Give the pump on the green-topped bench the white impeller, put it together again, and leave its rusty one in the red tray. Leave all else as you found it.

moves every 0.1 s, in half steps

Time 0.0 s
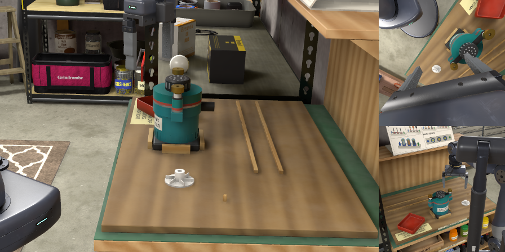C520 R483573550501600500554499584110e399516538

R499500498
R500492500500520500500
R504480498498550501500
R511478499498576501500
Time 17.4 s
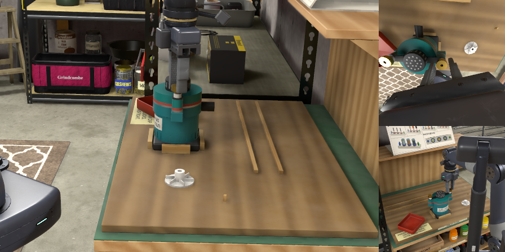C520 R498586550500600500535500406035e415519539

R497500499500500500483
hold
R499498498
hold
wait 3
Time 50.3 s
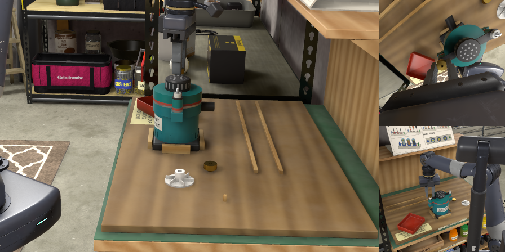C520 R498587583500600500488500401024e420521549

R497498499501436502500
R497498499500478500500
R499498498500496500500
hold
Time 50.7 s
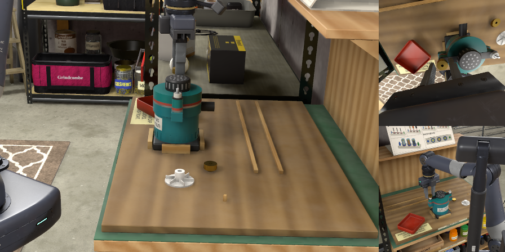C520 R497587583500600500517500401034e420521549

hold
hold
R497498499500546500500
R497500499500592500500
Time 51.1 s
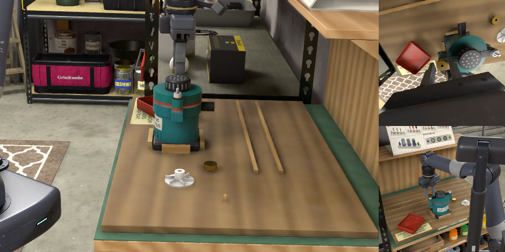C520 R497587583500600500504500400034e420521549

R499500498499610498500
R499498498499610498500
R497498499500610500500
R499498498500612500500
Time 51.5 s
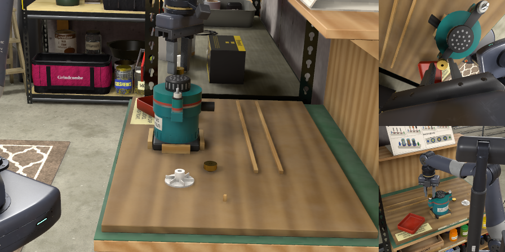C520 R497587583500600500429500429034e420521549

R499500498500612500500
R499500498499610498500
R497498499499610498500
R497498499500610500500
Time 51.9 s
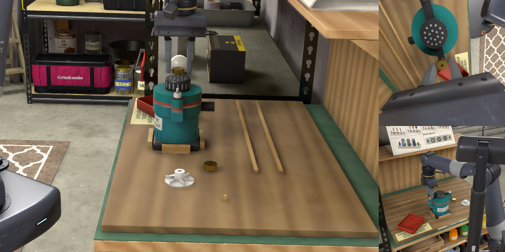C520 R498587583501600500400501505034e420521549

R499498498500610500500
R499500498500610500500
R497500499500610500500
R499498498500610500500
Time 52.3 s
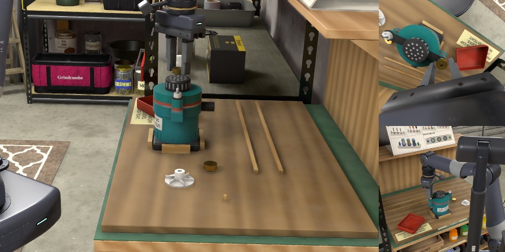C520 R497587583500600500436500577034e420521549

R499498498500610500500
R499498498500610500500
R497498499500610500500
R497500499500610500500
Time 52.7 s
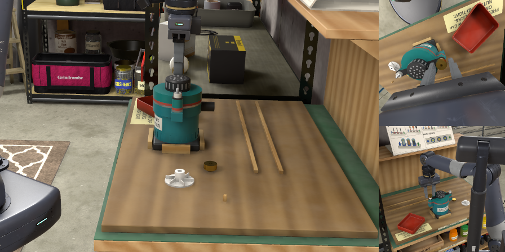C520 R498586583500600500514499599034e420521549

R499500498500610500500
R499498498500610500500
R498498496498610501500
R497498499497610499500
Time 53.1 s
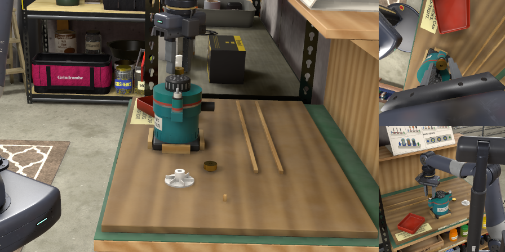C520 R497587583500600500582500557034e420521549

R499500498499612498500
R499498498499612498500
R499498498500610500500
R497500499500610500500
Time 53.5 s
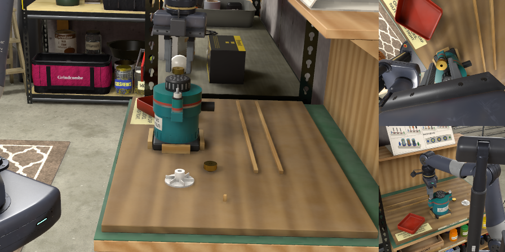C520 R498586583500600500599500488034e420521549

R497500499500612500500
R499498498499604498500
R499498498499564498500
hold
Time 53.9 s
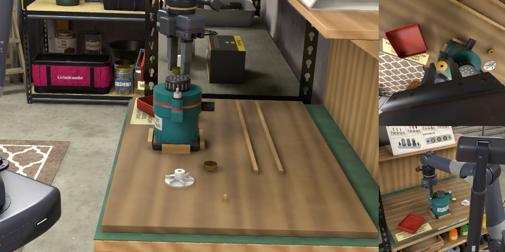C520 R498587583500600500561500421034e420521549

hold
R499498498500500500483
hold
hold
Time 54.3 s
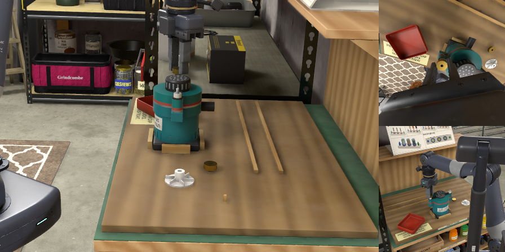C520 R498586583500600500560500420027e420521549

hold
hold
hold
R497500499500454500490
R497500499500408500500
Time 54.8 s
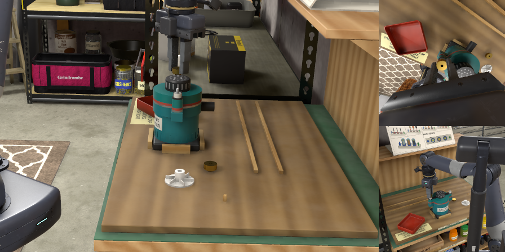C520 R497586583500600500577500436025e420521549

R499500498501390502500
R499500498501388502500
R499500498501388502500
R499500498503390501500
